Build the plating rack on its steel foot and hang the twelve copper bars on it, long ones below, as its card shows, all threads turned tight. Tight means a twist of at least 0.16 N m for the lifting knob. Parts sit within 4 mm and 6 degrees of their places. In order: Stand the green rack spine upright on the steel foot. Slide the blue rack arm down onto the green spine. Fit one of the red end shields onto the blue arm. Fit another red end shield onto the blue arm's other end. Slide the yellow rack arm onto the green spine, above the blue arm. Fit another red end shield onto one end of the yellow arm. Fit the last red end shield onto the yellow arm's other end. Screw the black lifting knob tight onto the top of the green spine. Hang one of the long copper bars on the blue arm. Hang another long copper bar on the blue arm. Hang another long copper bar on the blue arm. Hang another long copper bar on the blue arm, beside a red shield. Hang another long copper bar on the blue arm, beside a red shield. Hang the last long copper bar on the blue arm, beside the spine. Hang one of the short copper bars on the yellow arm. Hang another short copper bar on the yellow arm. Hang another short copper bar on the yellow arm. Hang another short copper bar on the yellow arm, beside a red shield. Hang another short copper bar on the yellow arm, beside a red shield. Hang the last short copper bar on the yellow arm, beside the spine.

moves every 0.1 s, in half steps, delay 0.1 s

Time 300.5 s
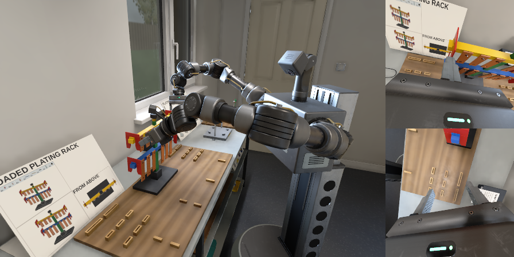C521 R484605562502592462400499493076e541540614 L454592446424557530537500593000e553551383

hold
hold
hold
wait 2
L506500496
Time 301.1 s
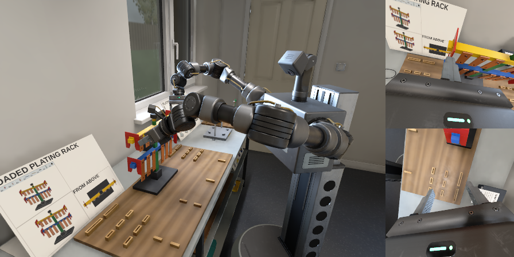C521 R484605562502592462400499493076e541540614 L453592446424557530537500593000e553551384

L516496492
L538478486
L560464482
L586470497e544470464
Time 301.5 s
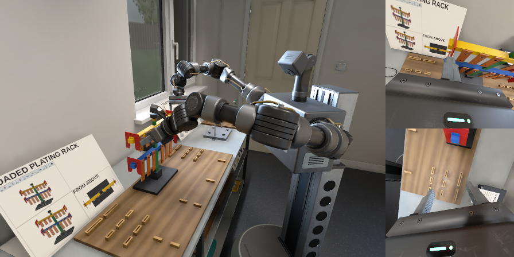C521 R483606562502592462400500493076e541540614 L455592445424557530537500593000e555550381

L604488519e540472470
L614496535e536470478
L616494535e534466486
L604486525e534464490
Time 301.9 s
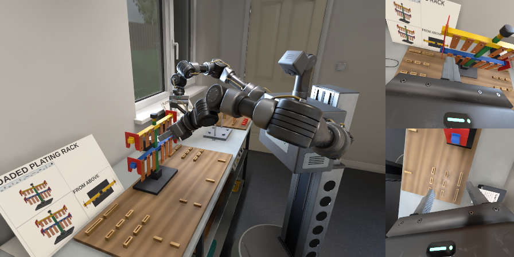C521 R484605562502592462400500493076e541540614 L475587447423557530537500593000e563545375

L588484515e532466494
L562484510
L542488506
L520494502
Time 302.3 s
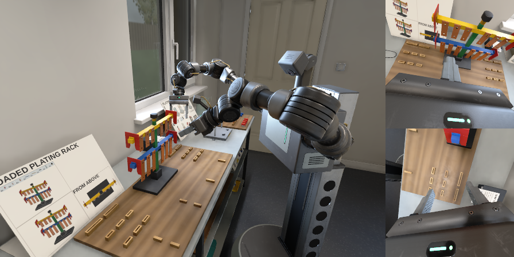C521 R484605562502592462400500493076e541540614 L492584451423557530537500593000e569538373

L508498500
hold
hold
L500500502500500500540
hold
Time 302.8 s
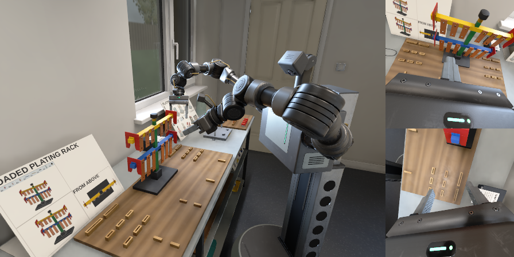C521 R483605562502592462400500493076e541540614 L495583451424557530537500593000e570537373

L500500500
hold
hold
hold
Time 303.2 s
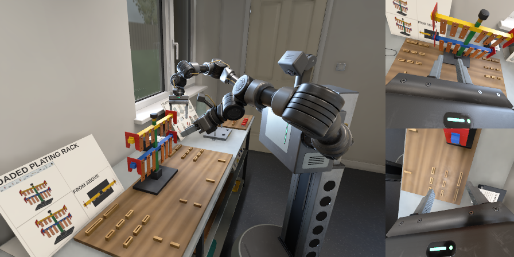C521 R483605562502592462400500493076e541540614 L495583451424557530537500593039e570537373

hold
hold
hold
hold
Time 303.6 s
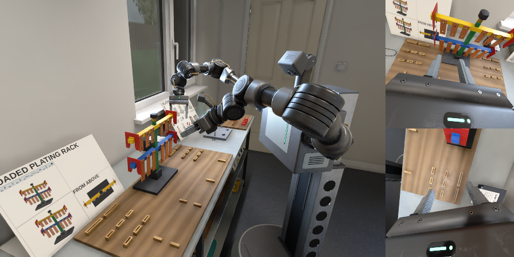C521 R483605562502592462400500493076e541540614 L495583451424557530537500593040e570537373

hold
hold
hold
hold
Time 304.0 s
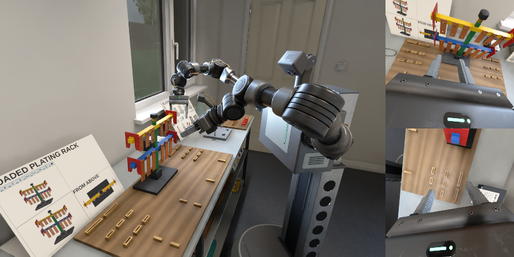C521 R483605562502592462400500493076e541540614 L495583451424557530537500593040e570537373

done
